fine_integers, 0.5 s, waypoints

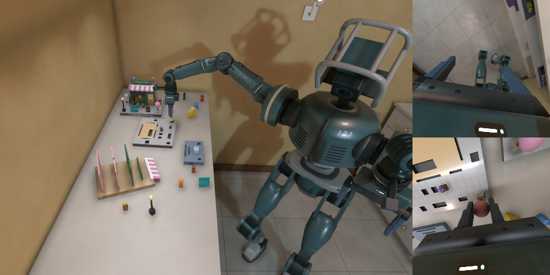R 152 -776 864, 0 1 -100, -72 -69 -1, 33. L 359 211 1110, 0 0 -100, 0 -100 0, 110. Base. Camera 943 166 1624, -61 -51 -60, -68 73 7
15167,-77607,86436,-28825,12323,-14,3252,35937,21105,111003,31409,20,13,11000,0,0,0

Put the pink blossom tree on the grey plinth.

15018,-77579,85877,-28845,12347,7,2782,35950,21116,110993,31414,20,13,11000,3,-7,-1
